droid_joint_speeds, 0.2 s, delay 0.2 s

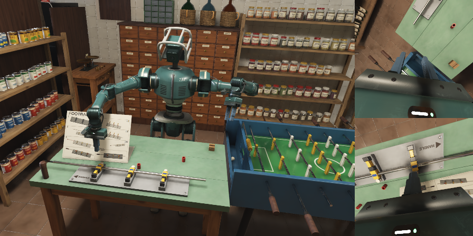R joints 88 35 -90 45 -92 84 12, 631 -356 178, 8 -1 -100, -3 -100 1, 0. L joints 97 79 -74 111 93 -85 144, 455 359 344, 42 -14 -89, -86 -39 -34, 44. Torso joints 490. Base. Camera 1702 161 927, -90 -7 -44, -10 99 4

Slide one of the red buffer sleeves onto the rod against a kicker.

[0.01, 0.00, 0.00, 0.00, 0.00, 0.01, 0.01, 1.00, -0.23, -0.52, -0.48, 0.52, -1.05, -0.05, 0.06, 0.60, -0.006, 0.000, 0.000, 0.00]
